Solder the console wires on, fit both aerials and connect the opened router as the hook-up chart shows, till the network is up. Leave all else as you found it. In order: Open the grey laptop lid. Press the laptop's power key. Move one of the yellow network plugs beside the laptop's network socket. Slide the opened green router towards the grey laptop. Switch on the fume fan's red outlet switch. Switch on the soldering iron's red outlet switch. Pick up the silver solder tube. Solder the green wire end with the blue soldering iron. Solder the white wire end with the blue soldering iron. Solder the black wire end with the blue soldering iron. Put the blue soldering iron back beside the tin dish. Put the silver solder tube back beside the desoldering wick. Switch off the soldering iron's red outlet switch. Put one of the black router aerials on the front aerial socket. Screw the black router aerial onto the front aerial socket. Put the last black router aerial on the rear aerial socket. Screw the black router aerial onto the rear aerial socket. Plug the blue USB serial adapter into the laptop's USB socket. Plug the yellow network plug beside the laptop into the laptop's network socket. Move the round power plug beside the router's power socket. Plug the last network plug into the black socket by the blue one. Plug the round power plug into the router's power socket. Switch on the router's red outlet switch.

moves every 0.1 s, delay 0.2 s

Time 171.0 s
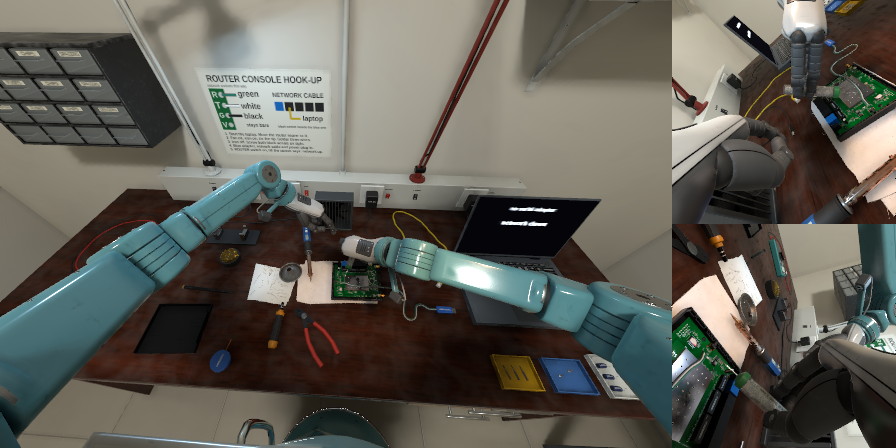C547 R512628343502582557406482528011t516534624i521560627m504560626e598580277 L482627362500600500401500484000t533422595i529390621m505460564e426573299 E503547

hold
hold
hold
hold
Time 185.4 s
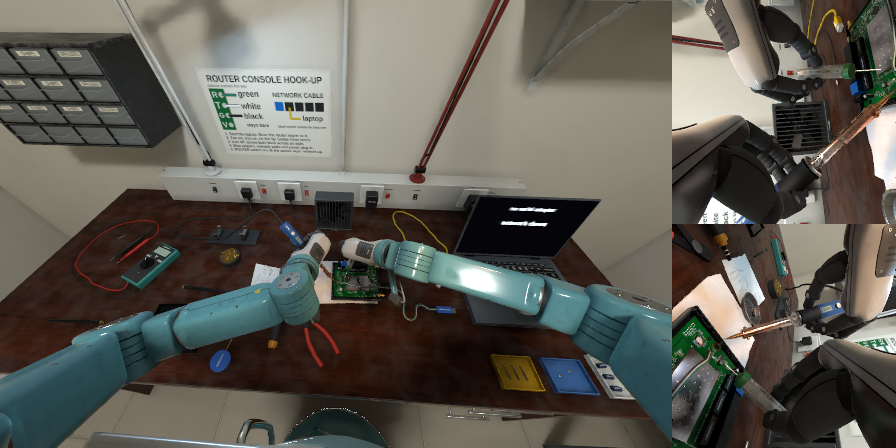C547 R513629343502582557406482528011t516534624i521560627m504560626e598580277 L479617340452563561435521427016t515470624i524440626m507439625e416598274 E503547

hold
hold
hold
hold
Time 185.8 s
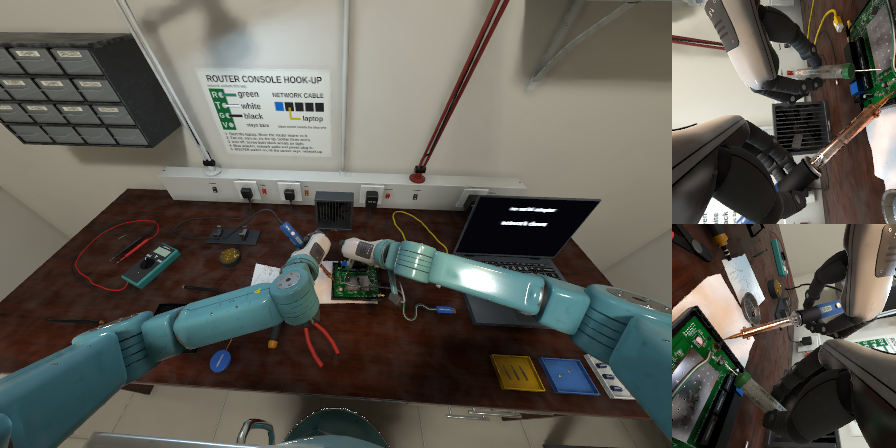C547 R513629343502582557406482528011t516534624i521560627m504560626e598580277 L479617340452563561435521427016t515470624i524440626m507439625e416598274 E503547

hold
hold
hold
hold
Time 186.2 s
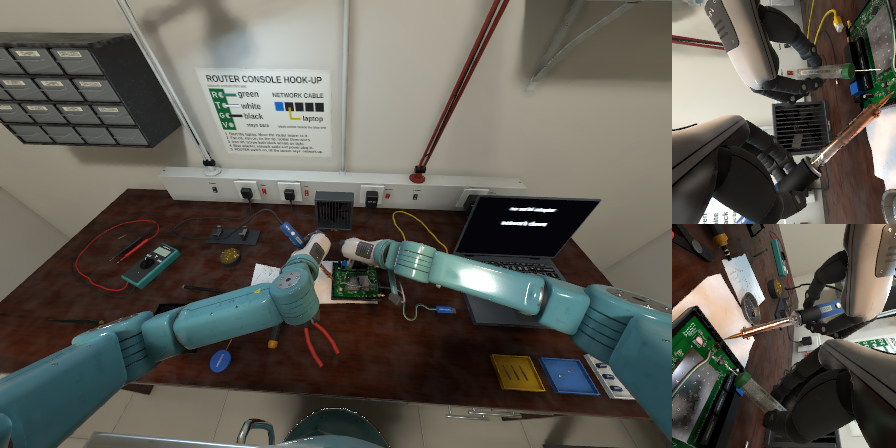C547 R513629343502582557406482528011t516534624i521560627m504560626e598580277 L479617340452563561435521427016t515470624i524440626m507439625e416598274 E503547

hold
hold
hold
hold
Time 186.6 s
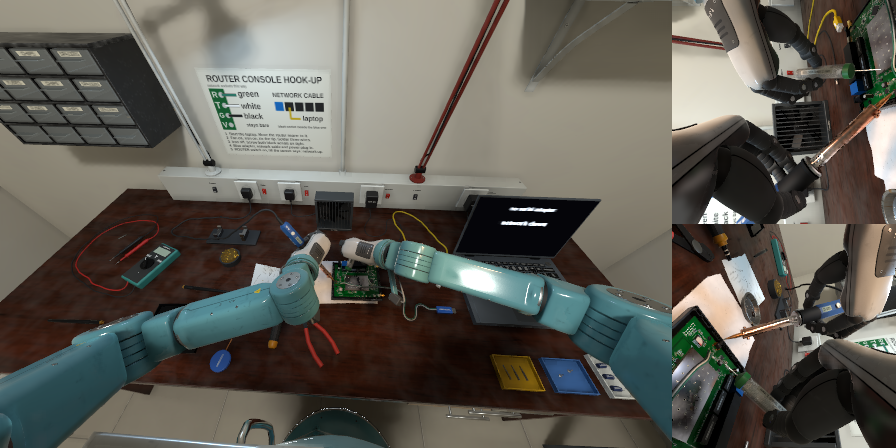C547 R513629343502582557406482528011t516534624i521560627m504560626e598580277 L479617340452563561435521427016t515470624i524440626m507439625e416598274 E503547

hold
hold
hold
hold
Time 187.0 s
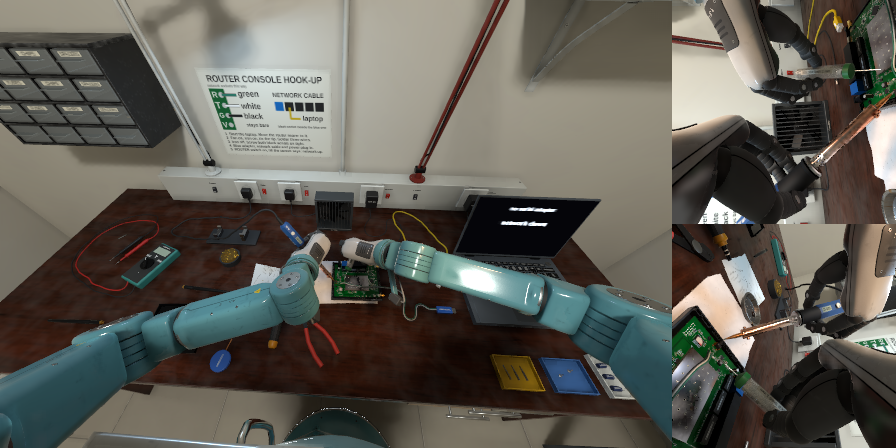C547 R513629343502582557406482528011t516534624i521560627m504560626e598580277 L479617340452563561435521427016t515470624i524440626m507439625e416598274 E503547

hold
hold
hold
hold
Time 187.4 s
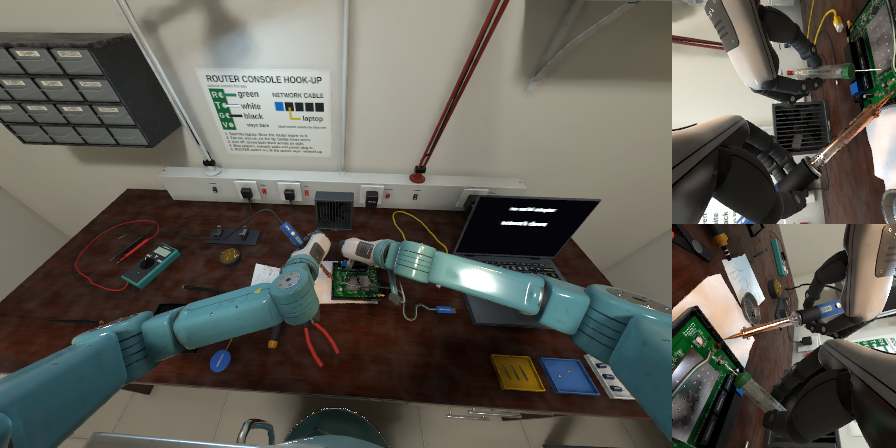C547 R513629343502582557406482528011t516534624i521560627m504560626e598580277 L479617340452563561435521427016t515470624i524440626m507439625e416598274 E503547

hold
hold
hold
hold
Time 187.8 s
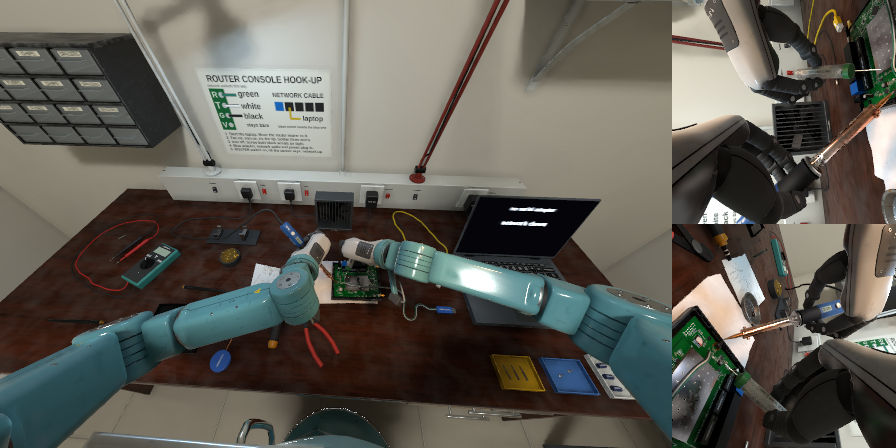C547 R513629343502582557406482528011t516534624i521560627m504560626e598580277 L479617340452563561435521427016t515470624i524440626m507439625e416598274 E503547

hold
R499500501
R497501502 L503500502
R494503504 L506500504
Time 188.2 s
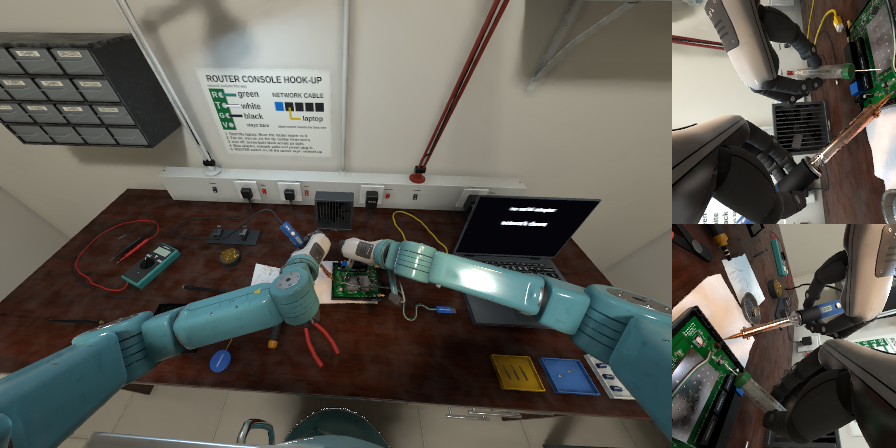C547 R513629343502582557406482528011t516534624i521560627m504560626e598580277 L479617340452563561435521427016t515470624i524440626m507439625e416598274 E503547

R492504505 L507501504
R493503504 L506503503
R496502502 L503505501
L501505500
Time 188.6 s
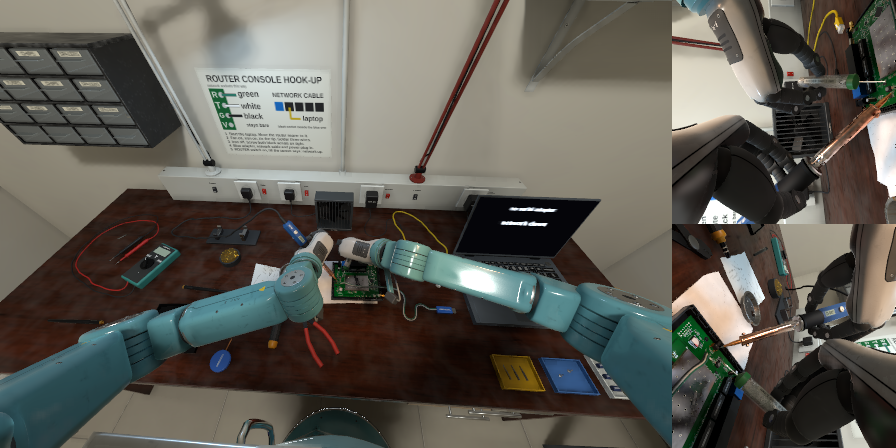C547 R510630345502582557406483528011t516534624i521560627m504560626e595581279 L481617341452563561435521427016t515470624i524440626m507439625e419598275 E503547

R500500500
L500501500
hold
hold
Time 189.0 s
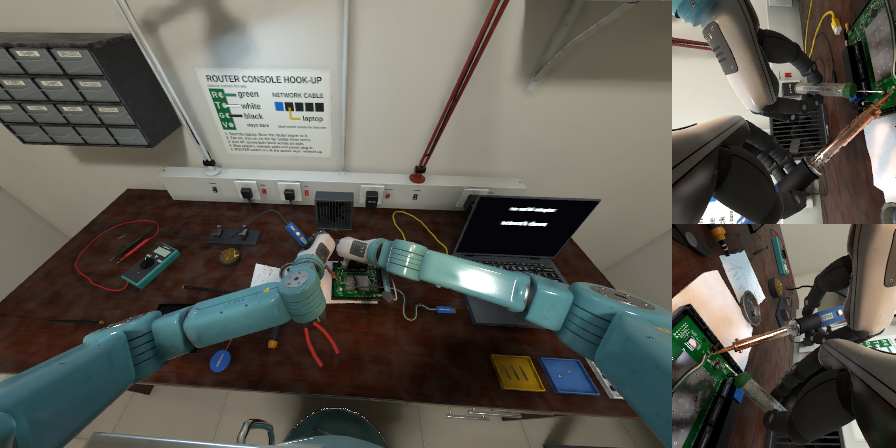C547 R509630345502582557406482528011t516534624i521560627m504560626e594581279 L482619341452563561435521427016t515470624i524440626m507439625e419599274 E503547

hold
hold
hold
hold
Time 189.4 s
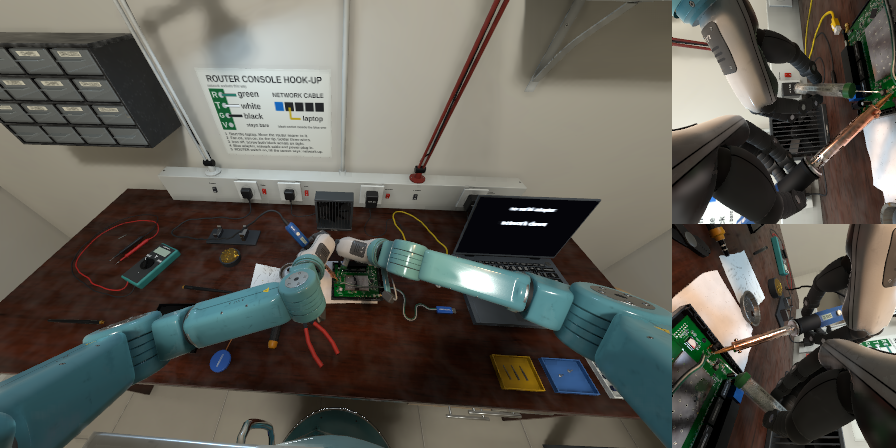C547 R509630345502582557406482528011t516534624i521560627m504560626e595581279 L482619341452563561435521427016t515470624i524440626m507439625e419599274 E503547

hold
hold
hold
hold
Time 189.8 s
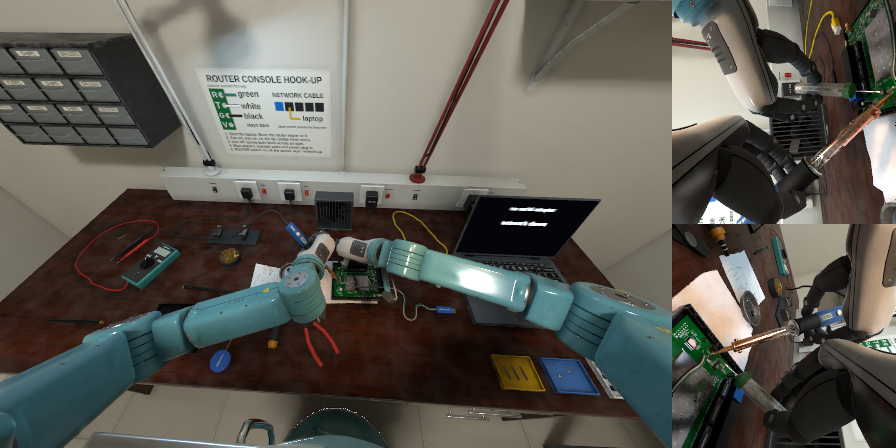C547 R509630345502582557406482528011t516534624i521560627m504560626e595581279 L482619341452563561435521427016t515470624i524440626m507439625e419599274 E503547

hold
hold
hold
hold
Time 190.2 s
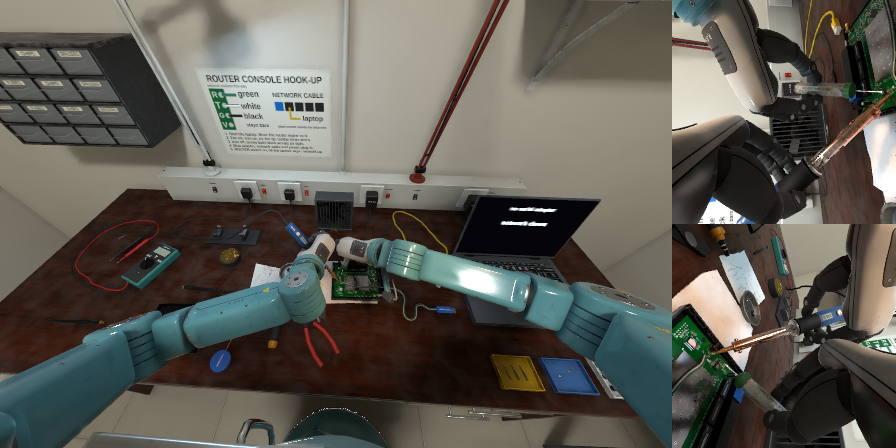C547 R509630345502582557406482528011t516534624i521560627m504560626e595581279 L482619341452563561435521427016t515470624i524440626m507439625e419599274 E503547

hold
hold
hold
hold
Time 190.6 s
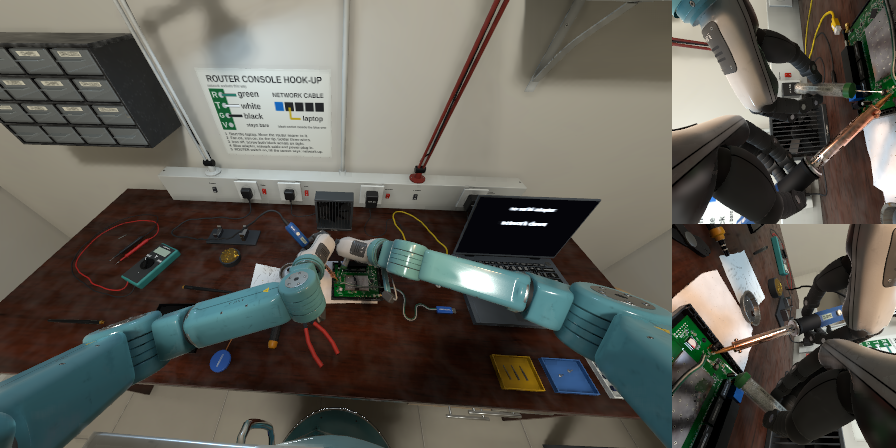C547 R509630345502582557406482528011t516534624i521560627m504560626e595581279 L482619341452563561435521427016t515470624i524440626m507439625e419599274 E503547

hold
hold
hold
hold
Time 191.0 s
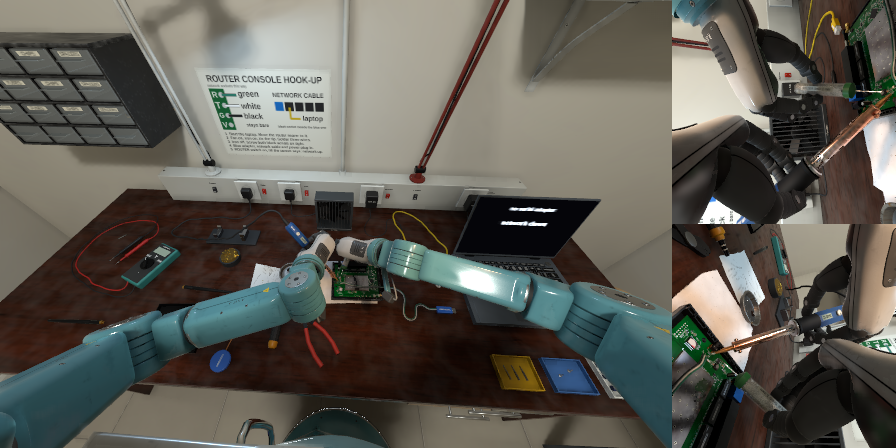C547 R509630345502582557406482528011t516534624i521560627m504560626e595581279 L482619341452563561435521427016t515470624i524440626m507439625e419599274 E503547

hold
hold
hold
hold
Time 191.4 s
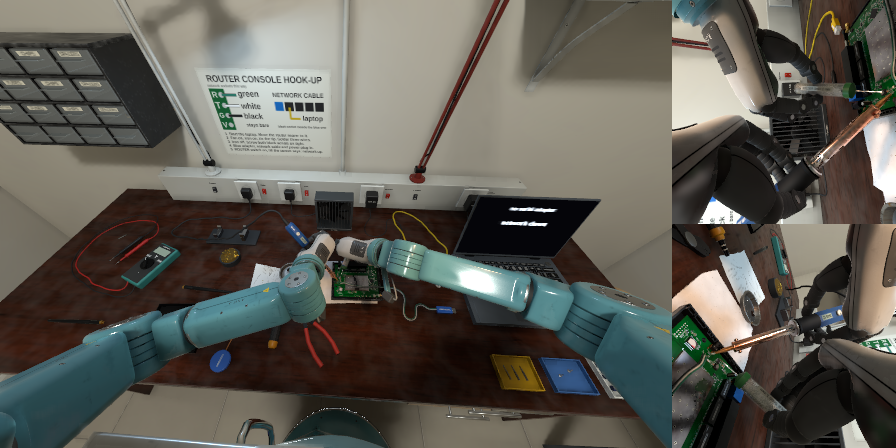C547 R509630345502582557406482528011t516534624i521560627m504560626e595581279 L482619341452563561435521427016t515470624i524440626m507439625e419599274 E503547

hold
hold
R499501499
R498502498
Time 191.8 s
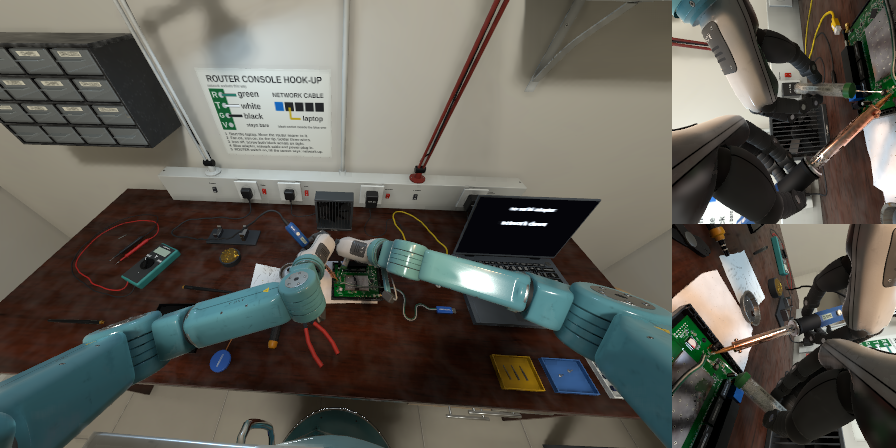C547 R509630345502582557406482528011t516534624i521560627m504560626e595581279 L482619341452563561435521427016t515470624i524440626m507439625e419599274 E503547

R498503497
hold
R499501498
R499501498
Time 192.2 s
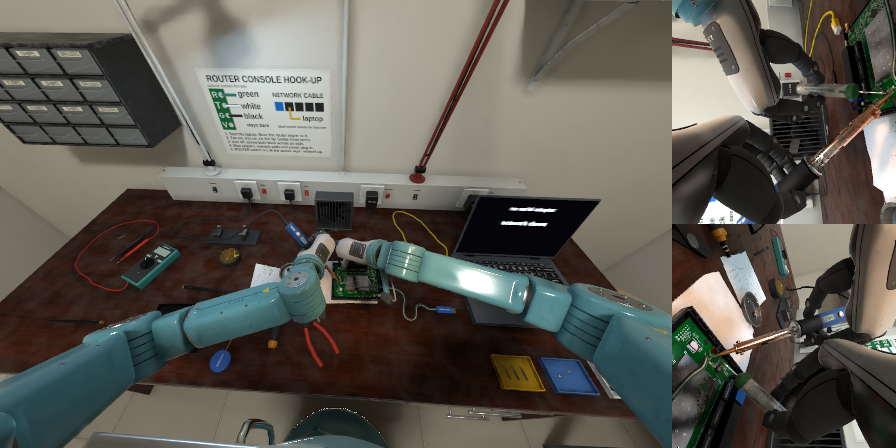C547 R509631345502582557406482528011t516534624i521560627m504560626e594582278 L482619341452563561435521427016t515470624i524440626m507439625e419599274 E503547

hold
hold
hold
hold
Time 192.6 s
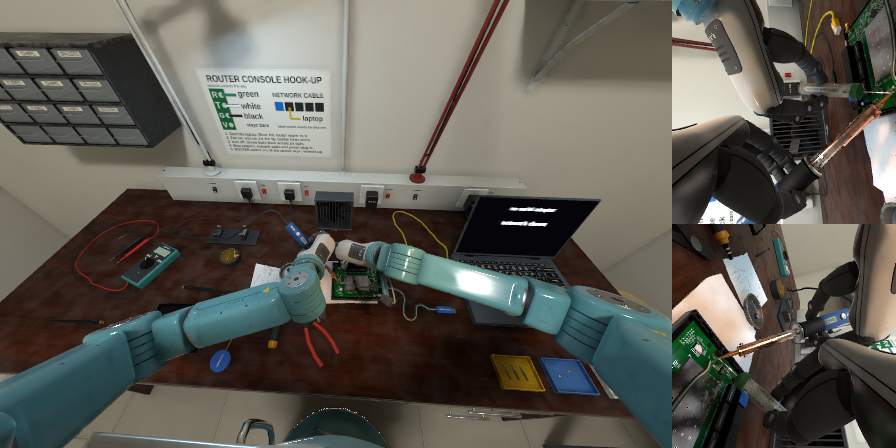C547 R509631344502582557406482528011t516534624i521560627m504560626e594583278 L482619341452563561435521427016t515470624i524440626m507438625e419599274 E503547

hold
hold
hold
hold
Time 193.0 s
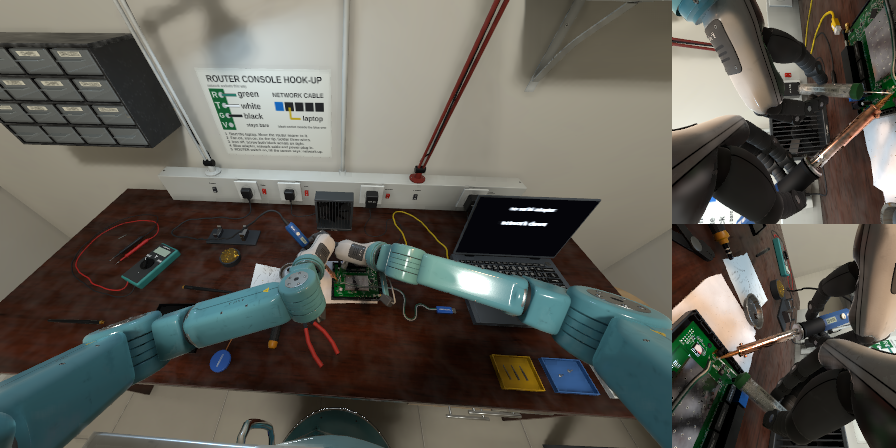C547 R509631344502582557406482528011t516534624i521560627m504560626e594583278 L482619341452563561435521427016t515470624i524440626m507438625e419599274 E503547

R501499501
R502498503
R502497504
R501497503
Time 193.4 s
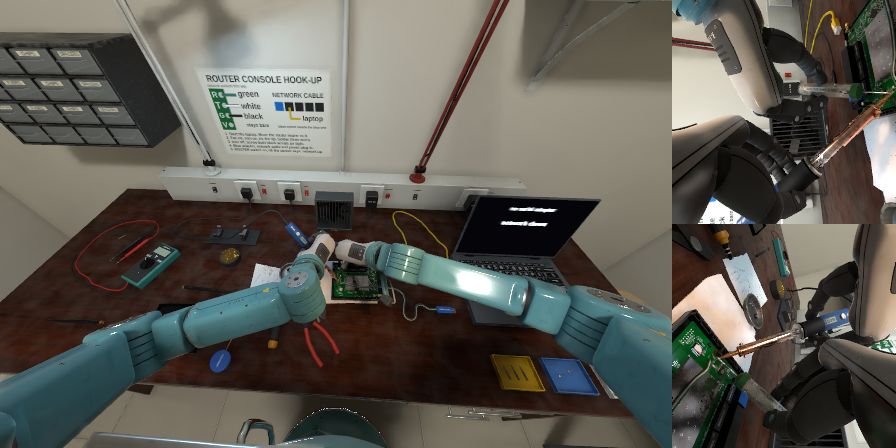C547 R509631344501582557406482528011t516534624i521560627m504560626e594582278 L482619341452563561435521427016t515470624i524440626m507439625e419599274 E503547

R501499502
hold
hold
hold
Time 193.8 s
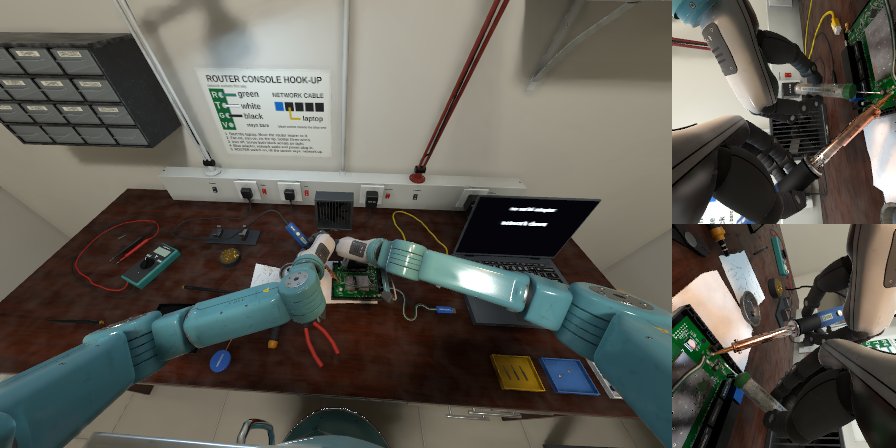C547 R509630346502582557406482528011t516534624i521560627m504560626e594581279 L482619341452563561435521427016t515470624i524440626m507439625e419599274 E503547

hold
hold
hold
hold
